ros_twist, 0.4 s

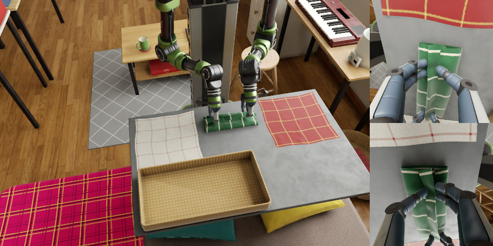R 393 -87 41, -3 0 -100, -100 1 3, 16, tips 0 -17 145, 12 16 146, -12 16 147. L 392 78 42, -4 0 -100, 100 -1 -4, 16, tips 0 17 145, 12 -16 147, -12 -16 147. Base. Camera 1273 -304 1115, -63 5 -78, 15 99 -5

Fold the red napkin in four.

right_twist: {linear: {x: -0.050, y: 0.001, z: -0.001}, angular: {x: 0.00, y: 0.00, z: 0.00}}
right_gripper: {position: 0.015}
right_thumb: {thumb_x: 0.000, thumb_y: 0.000, thumb_z: 0.000}
right_index: {index_x: 0.000, index_y: 0.000, index_z: 0.000}
right_middle: {middle_x: 0.000, middle_y: 0.000, middle_z: 0.000}
left_twist: {linear: {x: -0.051, y: 0.000, z: -0.002}, angular: {x: 0.00, y: 0.00, z: 0.00}}
left_gripper: {position: 0.015}
left_thumb: {thumb_x: 0.000, thumb_y: 0.000, thumb_z: 0.000}
left_index: {index_x: 0.000, index_y: 0.000, index_z: 0.000}
left_middle: {middle_x: 0.000, middle_y: 0.000, middle_z: 0.000}
cmd_vel: {linear: {x: 0.000, y: 0.000}, angular: {z: 0.000}}
